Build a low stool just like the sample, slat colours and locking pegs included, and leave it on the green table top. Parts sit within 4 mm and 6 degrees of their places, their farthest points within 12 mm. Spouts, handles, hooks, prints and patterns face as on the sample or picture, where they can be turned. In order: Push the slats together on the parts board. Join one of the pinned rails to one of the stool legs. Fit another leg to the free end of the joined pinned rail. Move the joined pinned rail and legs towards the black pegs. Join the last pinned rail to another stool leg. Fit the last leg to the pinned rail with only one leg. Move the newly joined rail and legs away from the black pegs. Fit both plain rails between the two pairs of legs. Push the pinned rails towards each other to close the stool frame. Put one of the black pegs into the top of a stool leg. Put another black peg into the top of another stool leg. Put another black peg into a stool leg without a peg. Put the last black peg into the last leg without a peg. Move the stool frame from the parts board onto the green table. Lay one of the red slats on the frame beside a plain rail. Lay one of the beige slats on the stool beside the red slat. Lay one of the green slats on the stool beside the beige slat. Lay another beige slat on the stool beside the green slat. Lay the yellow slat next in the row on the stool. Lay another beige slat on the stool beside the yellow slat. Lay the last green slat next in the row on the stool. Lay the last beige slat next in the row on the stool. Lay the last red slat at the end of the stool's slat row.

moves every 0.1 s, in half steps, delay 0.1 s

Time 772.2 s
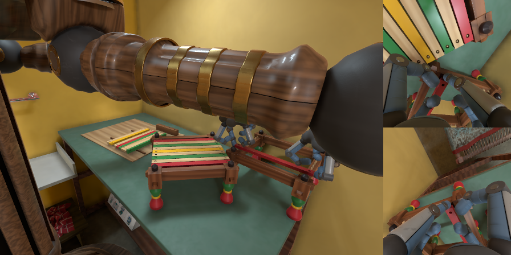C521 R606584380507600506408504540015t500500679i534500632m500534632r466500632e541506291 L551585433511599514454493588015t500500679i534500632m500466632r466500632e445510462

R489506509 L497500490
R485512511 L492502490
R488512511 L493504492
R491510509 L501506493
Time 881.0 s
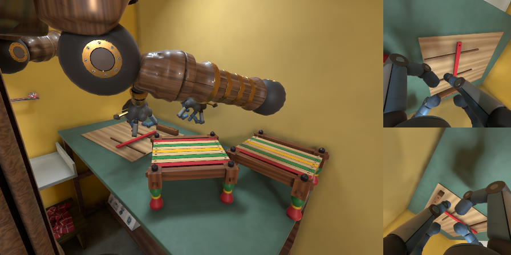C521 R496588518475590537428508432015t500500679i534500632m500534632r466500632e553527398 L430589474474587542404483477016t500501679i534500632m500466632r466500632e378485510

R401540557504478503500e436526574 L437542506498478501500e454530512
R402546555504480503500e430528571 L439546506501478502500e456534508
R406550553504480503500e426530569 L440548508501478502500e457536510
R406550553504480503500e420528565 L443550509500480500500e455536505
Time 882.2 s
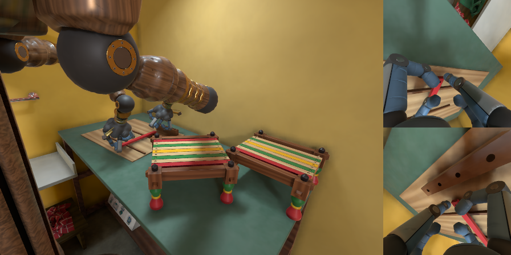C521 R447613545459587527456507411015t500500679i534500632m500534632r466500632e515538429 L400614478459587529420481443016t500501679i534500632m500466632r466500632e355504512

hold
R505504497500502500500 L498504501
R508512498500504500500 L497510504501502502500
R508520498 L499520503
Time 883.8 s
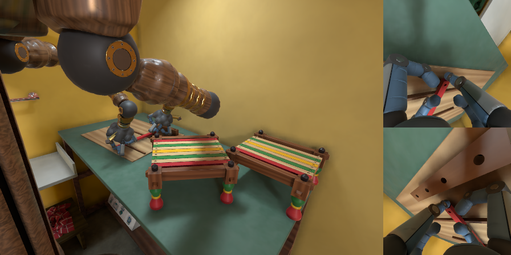C521 R446620543460587530454509412018t500497680i534500632m500534632r466500632e516542427 L401620482459586529419481444018t500503680i534500632m500466632r466500632e356507512

hold
R497496495t500505497 L503496501t500494497
R497484495t500506497 L503484501
R500470496497500499500 L504468500502502499500t500493497
R517452486497504499500t500507496 L514452497502504499500
R538440474500508500500t500508496 L526440493501508502500t500493496e523460503
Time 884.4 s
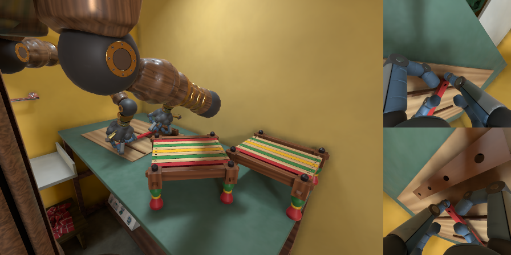C521 R447616543460587529453508412018t500497681i534500632m500534632r466500632e519539426 L402616482460586530419481445018t500503680i534500632m500466632r466500632e356504512

R568436462500512500500t500508495e568474462 L544436489503514501500t500494497e539456501
R587438451498516501500t500508495e579476449 L557438487502520499500t500494496e547462499
R593440446499520503500t500509495e582478438 L560440485500520500500t500493496e548464496
R593440446498520501500t500508495 L561440487501520502500
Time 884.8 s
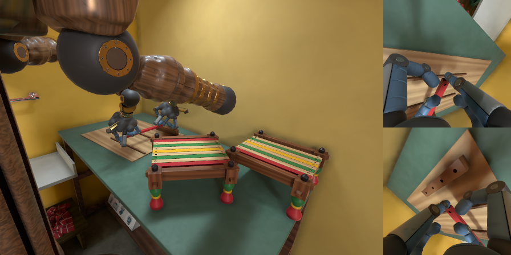C521 R464602535464587534443509418016t500498679i534500632m500534632r466500632e537534415 L411603480464586535413481455018t500503680i534500632m500466632r466500632e365495512

R593440446498518501500t500508495 L562442488503522501500t500491495
R592442444498520501500t500508495e565478432 L563444490502522499500
R593448441498520501500e561476432 L566446491500522500500t500490494
R595452440498520501500t500508495e554482429 L569452489500522500500
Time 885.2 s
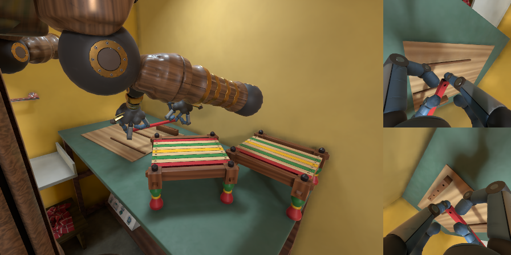C521 R485590524470587540431509429016t500499679i534500632m500534632r466500632e553529399 L425590477469586540407481469017t500502680i534500632m500466632r466500632e376487510

R597458439498520501500t500509495e549484427 L573458491502522499500
R596462438498522501500e545486425 L574462493502522499500
R596468435498522501500e540492423 L576468492502524499500
R595474433497522499500e536490420 L577472491501524497500
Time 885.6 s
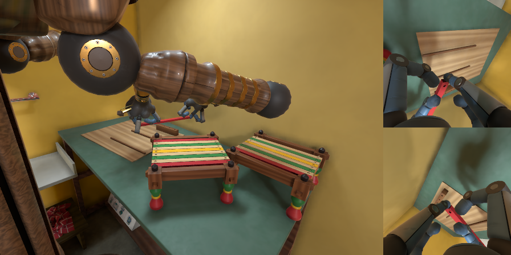C521 R508581511477587545419509441016t500499679i534500632m500534632r466500632e563526380 L441582475476586545403480485016t500501679i534500632m500466632r466500632e387482507

R595478433497522499500t500510494e532490418 L581478494501524497500t500491495
R595484433498524501500e526496419 L584484494501526497500
R596490430498524501500t500510494e522498417 L586488493501526497500t500491494
R594492430498524501500t500510494e518500417 L587490495502526499500
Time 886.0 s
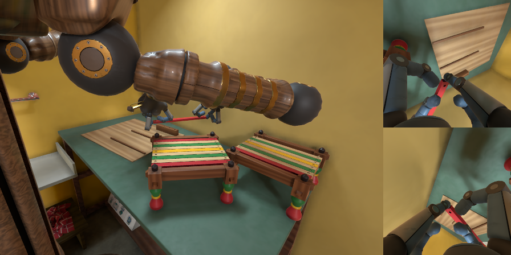C521 R531577497486587548410509457016t500499679i534500632m500534632r466500632e570524360 L458578474485586548402481503016t500501679i534500632m500466632r466500632e398480504

R594494430498524501500e513502420 L589494496501526497500
R592494431500524500500e509502422 L593494494501526497500
R591496429499524498500t500511494e506500424 L594494496501528497500t500491494
R591496429497524499500e503500427 L597494497501528497500t500490494
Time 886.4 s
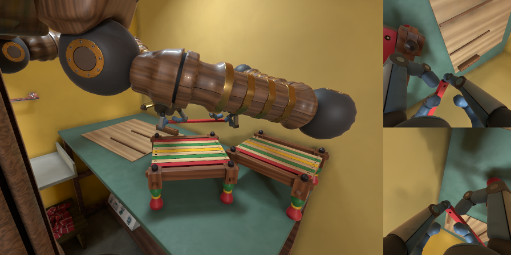C521 R554576481495587550404509475016t500499679i534500632m500534632r466500632e572524341 L478577473493586551405480522015t500500678i534500632m500466632r466500632e409481499

R590494427498526501500e500500429 L600494495501528497500
R590496427500526500500e497500433 L604494493500528496500t500490494
R590494427500526500500e494500437 L606494493500528496500t500490494
R587494426500526500500e493500442 L609494494500528496500
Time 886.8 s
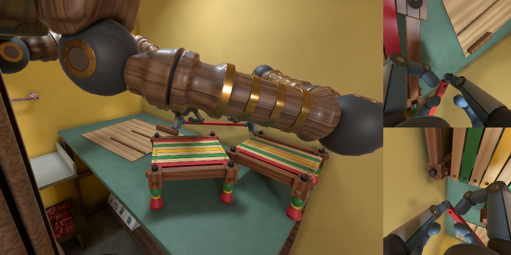C521 R577576465505587550401509495016t500499679i534500632m500534632r466500632e571524324 L501576472504586551411480541015t500500678i534500632m500466632r466500632e419482493

R587494426500526500500e492498445 L613494494501530497500t500490495
R587496426498528501500e492498452 L615494493501530497500
R587494426498528501500e491498455 L619494491500530496500
R585494427500528500500t500510493e490498457 L622492489500530496500t500491495
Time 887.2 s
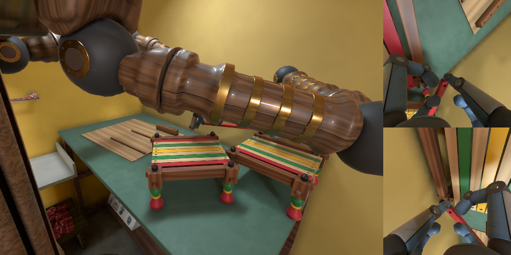C521 R598575448515587547402509516015t500499679i534500632m500534632r466500632e569523311 L525576472514586549421479558015t500500679i534500632m500466632r466500632e430485486

R584494428500528500500e490498462 L624492488500530496500
R582492429499528498500t500511493e491496468 L624492488500530496500t500490494
R579492433499528498500t500511493e493496474 L623494486500530496500t500489493
R574492436500526500500e495498482 L623492486500530496500
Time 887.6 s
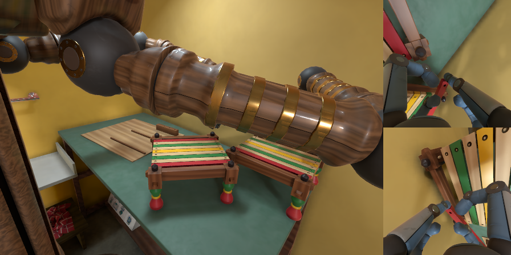C521 R619574432525587543407509536015t500500679i534500632m500534632r466500632e567522302 L553575470523586545435480574016t500501679i534500632m500466632r466500632e443489474

R572494437500526500500e495496482 L622494485500530496500t500491494
R567500444500524500500e497498490 L616498481500528496500t500490494
R547522460500518500500 L584522483500522496500
R522542478500512500500 L550542486502514495500
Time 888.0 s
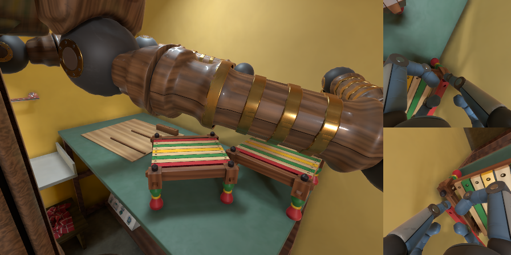C521 R636575418533587537416509553014t500500678i534500632m500534632r466500632e565522299 L578576468531587538451480585016t500501679i534500632m500466632r466500632e455498459

R504542495 L522544490
R495532503t500510494 L507532492t500490494
R491516505 L501516490
hold
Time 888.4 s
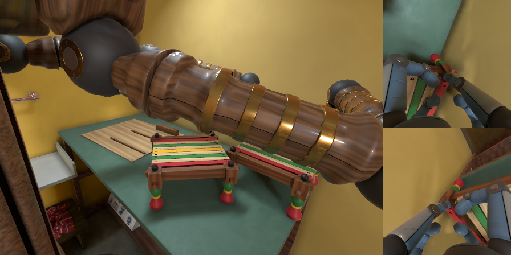C521 R639583416534587536418509556014t500500678i534500632m500534632r466500632e564527299 L583584468534586538454480586015t500500679i534500632m500466632r466500632e457503456

Rt500510494 L500498488499502498500t500490493
hold
Rt500510494
hold
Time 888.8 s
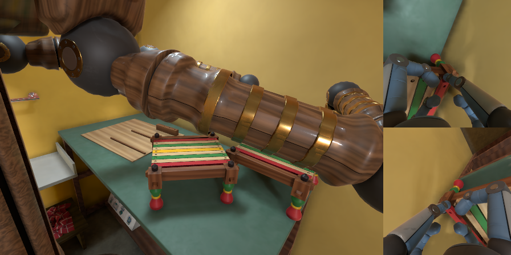C521 R639584415534587535418509557015t500500679i534500632m500534632r466500632e564527298 L583585468534586538454480587015t500500678i534500632m500466632r466500632e457503456

R489502504 L499500489t500489493
R484512500 L494504490
R484516500 L494508490
R490514506 L501510493
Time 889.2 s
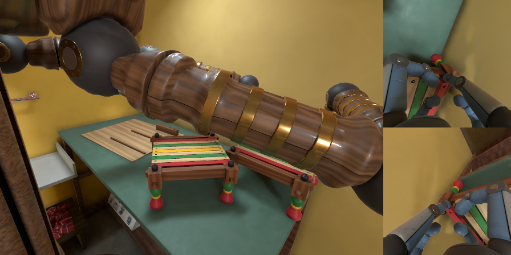C521 R638586415534587535418509557015t500500679i534500632m500534632r466500632e563529298 L582586468534586538454480587014t500499678i534500632m500466632r466500632e456504457

R494510510 L505510493t500490494
R496508509 L504508491
R492506507 L501504490t500490494
Rt500511494 Lt500491495
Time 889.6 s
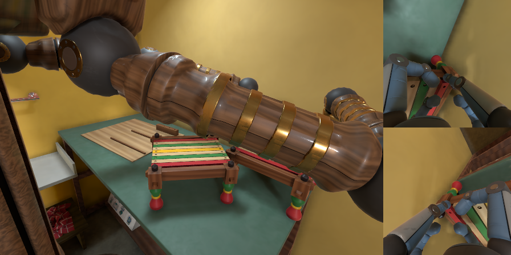C521 R638588415534587536418509557015t500500679i534500632m500534632r466500632e563530298 L583588468534586538454480587014t500499678i534500632m500466632r466500632e456505456

L500500488
hold
Lt500491495
Rt500510494
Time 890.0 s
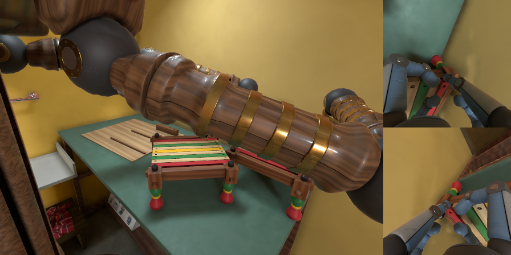C521 R638588415534587536418509557015t500500679i534500632m500534632r466500632e563530298 L583588468534586538454480587014t500499679i534500632m500466632r466500632e456506456

R493502504t500509494 L500502491
R495504503 L498504492
R503504494t500509494e502498503 L489504501t500492495e500500500
R514502483 L478502510
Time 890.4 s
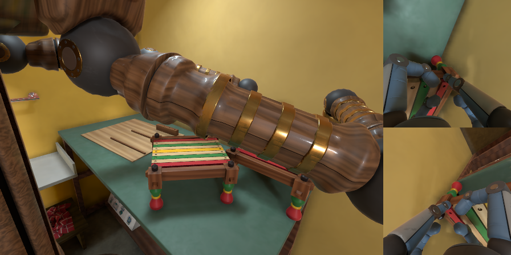C521 R639589415534587536418509556013t500502678i534500632m500534632r466500632e563530298 L582589469534586538454480587014t500499678i534500632m500466632r466500632e456505458

R518490479 L474492515t500493495
R514478483t500498501 L477482515t500501500
R502470495t500493505 L490472503t500507504
R489464509t500492505 L506466490t500508505
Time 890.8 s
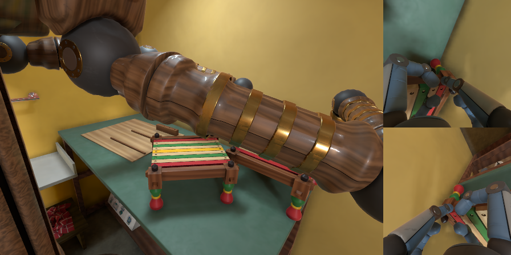C521 R642587412534587536418509556008t500507674i534500632m500534632r466500632e563528297 L578587472535586538454481587008t500493674i534500632m500466632r466500632e453502463

R473474522 L522472474
R459490534 L535488464t500503502
R467504527e505504518 L527504471
R484512511e502502508 L508514486
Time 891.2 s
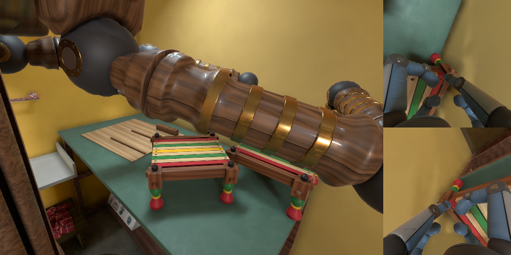C521 R636583417534587536418509556014t500500678i534500632m500534632r466500632e564527299 L585583466535586537455481587015t500500679i534500632m500466632r466500632e458503454

R495514503e499510507 L496518497
R497516502e499514507 L496518500
R497516499 L496518500
R497516499500500500500t500499501
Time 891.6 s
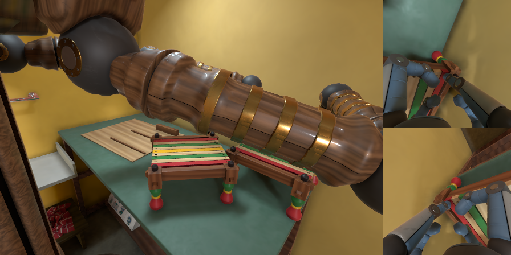C521 R635585418535586536418509556014t500501678i534500632m500534632r466500632e564528299 L585585465535586538454480587014t500499679i534500632m500466632r466500632e458505453

R498516501 Lt500501500
Rt500498501
Rt500497501
R496506500t500496502 L495508496t500502501
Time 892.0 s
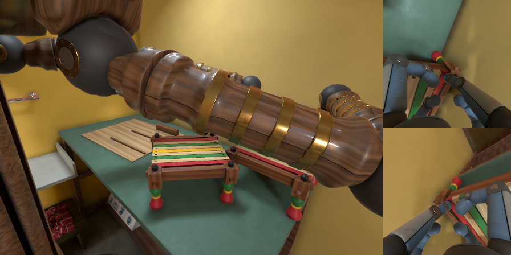C521 R636585418535586537418510557013t500502678i534500632m500534632r466500632e564528299 L585585466535585538454480587014t500499678i534500632m500466632r466500632e459505453

R492492498 L494494494496502500500e499494503
R490470490497498504500 L488472491e493476513
R485444481496496505500t500498501 L478446485495502503500
R472432463485486506500t500501500 L459432472491506512500t500499500
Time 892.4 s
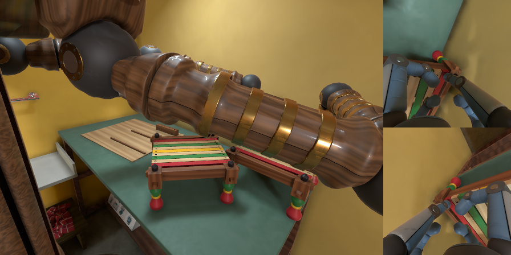C521 R635582417533587536417509556016t500499680i534500632m500534632r466500632e565525297 L584582464535586536455482588016t500501679i534500632m500466632r466500632e456500457

R460438440472476511500t500501499e509426495 L436436460483512523500
R456446429468470516500e508420493 L429444450477516529500
R455452427465468519500t500501499e508428502 L429450450476518532500
R456458429466468521500e508442510 L430456452476518532500
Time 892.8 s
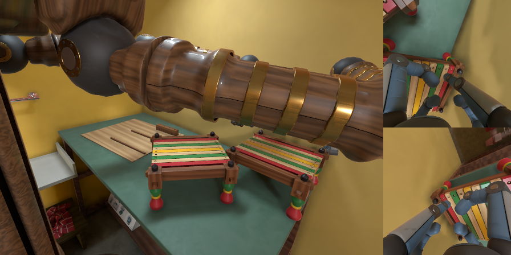C521 R626569403520595522408511537015t500500679i534500632m500534632r466500632e565508293 L571569454523595522467487593015t500500679i534500632m500466632r466500632e452491463

R460458433471470521500e507442508 L435454454474516528500
R468470447477478517500e508462510 L447468463480514522500
R478478464484486513500e505480513 L462478478488508516500e509502488
R488486482490492508500 L482482487493504508500e508504489
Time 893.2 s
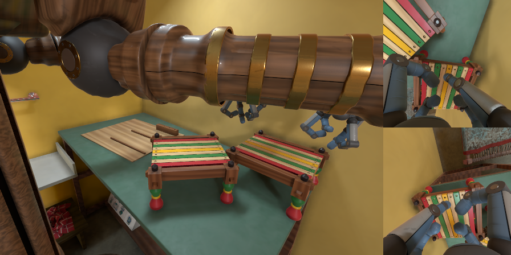C521 R618561390505600506402504517015t500500678i534500632m500534632r466500632e565499293 L558561445507600506479496598015t500500679i534500632m500466632r466500632e450488465

R493496492 L490496494496502505500
hold
hold
hold
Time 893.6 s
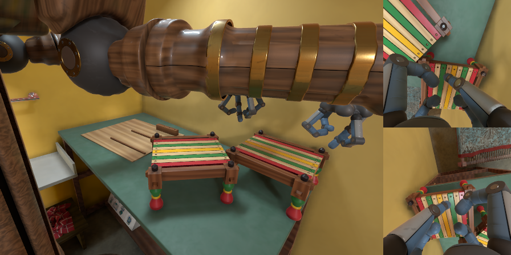C521 R617561388503600503401502515015t500500678i534500632m500534632r466500632e566498293 L557560444504600503481498598015t500500679i534500632m500466632r466500632e451489465

hold
R496498500
R494498501 L494496501
hold
hold
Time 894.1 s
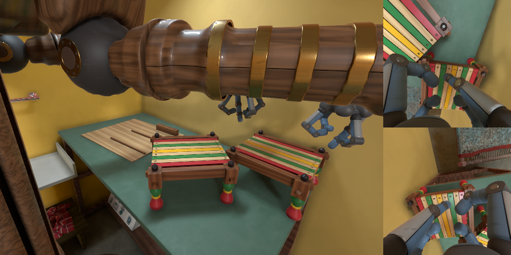C521 R617561388502600503401502515015t500500678i534500632m500534632r466500632e566498294 L556560445504600503480498598015t500500679i534500632m500466632r466500632e450489465

hold
Lt500502501i501500501m500500501r499500501
Lt500519507i506500515m500495515r494500515
Lt500556513i527500539m500473539r473500539
Lt500582506i558500544m500442544r442500544
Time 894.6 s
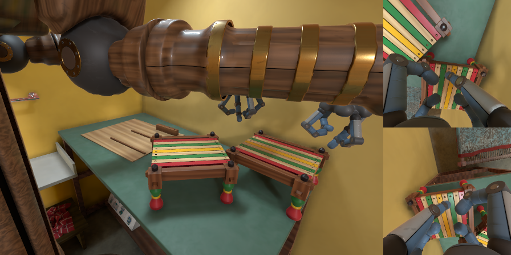C521 R617561388502600503401502515015t500500678i534500632m500534632r466500632e566498294 L556560444504600503480498598046t500524687i542500652m500458652r458500651e451489465

Lt500578494i562500528m500438528r438500528
L495498498t500555487
Li523501499m500477499r477500499
hold
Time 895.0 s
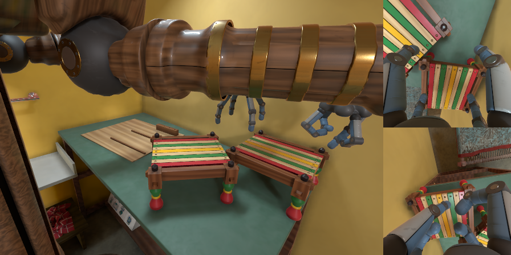C521 R617561388502600503401502515015t500500678i534500632m500534632r466500632e566498294 L556560444504600503480498598191t500607680i604500680m500396680r396500680e450489465

L497498499
Lt500501500
Rt500495502i501500504m500501504r499500504
Rt500471510i510500523m500510523r491500523
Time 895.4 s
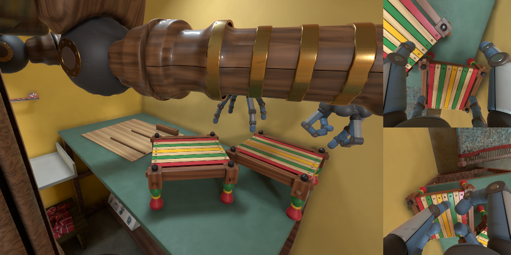C521 R617561388502600503401502515016t500499679i534500633m500535633r465500633e566498294 L556560444504600503480498598196t500610679i610500679m500390679r390500679e450489465

Rt500433512i537500543m500537543r464500543
Rt500410501i564500540m500564540r436500540
Rt500427491i562500521m500562521r438500521
hold
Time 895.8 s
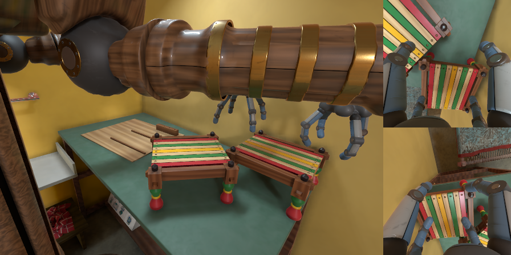C521 R617561388502600503401502515166t500408686i594500680m500594681r406500681e566498294 L556560445504600503480498598196t500610679i610500679m500390679r390500679e450489465

Rt500482493i516500498m500516498r484500498
Rm500505499
Rt500495499
Rt500499500
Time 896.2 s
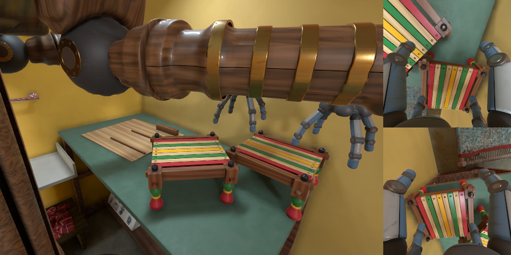C521 R617561388502600503401502515195t500390679i609500679m500610679r391500679e566498294 L556560445504600503480498598196t500610679i610500679m500390679r390500679e450489465

hold
Rt500501500
hold
hold
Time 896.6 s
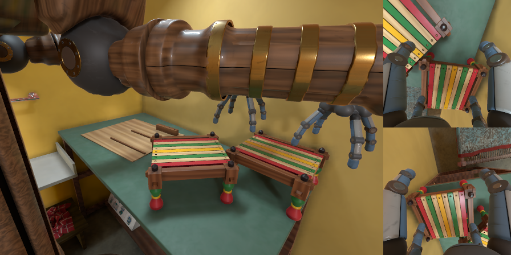C521 R617561388502600503401502515195t500391679i609500679m500610679r391500679e566498294 L556560445504600503480498598196t500610679i610500679m500390679r390500679e450489465

hold
hold
hold
hold
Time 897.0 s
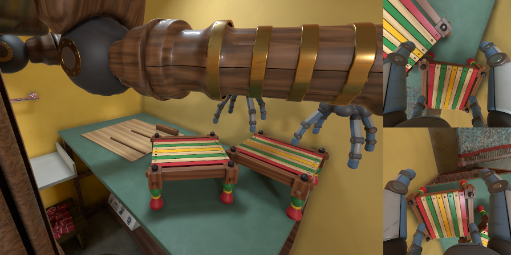C521 R617561388502600503401502515195t500391679i609500679m500610679r391500679e566498294 L556560445504600503480498598196t500610679i610500679m500390679r390500679e450489465

done
